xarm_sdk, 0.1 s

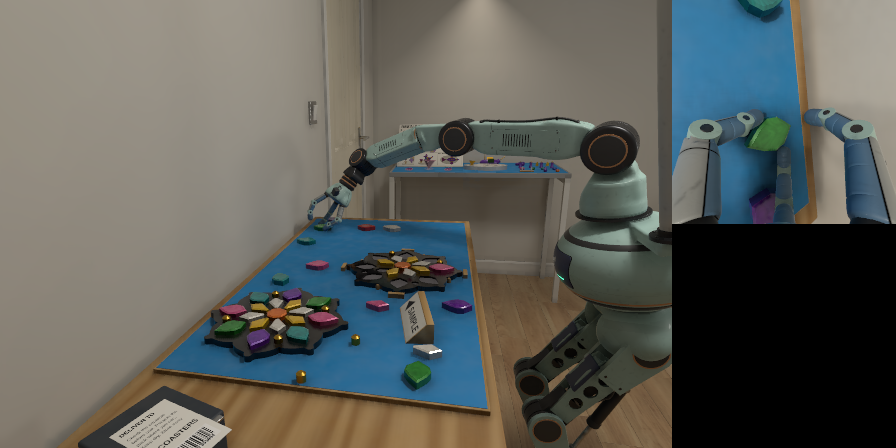R 771 -185 37, 56 31 -77, 76 -57 32, 54, tips 0 -35 146, 30 17 147, -30 17 146. Base. Camera 359 1228 433, 24 -94 -26, -97 -24 -3
arm.set_servo_cartesian([770.8, -184.8, 36.9, 157.7, -33.5, 65.8])
arm.set_gripper_position(323)
arm.move_thumb(0.0, -35.2, 146.4)
arm.move_index(30.3, 17.4, 146.8)
arm.move_middle(-30.0, 17.4, 146.5)
base.move(0.0, 0.0, 0.0)

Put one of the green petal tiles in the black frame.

arm.set_servo_cartesian([770.8, -185.2, 36.9, 157.6, -33.5, 65.8])
arm.set_gripper_position(314)
arm.move_thumb(0.0, -32.8, 146.4)
arm.move_index(27.9, 16.0, 146.8)
arm.move_middle(-28.1, 16.4, 146.5)
base.move(0.1, 0.0, 0.0)
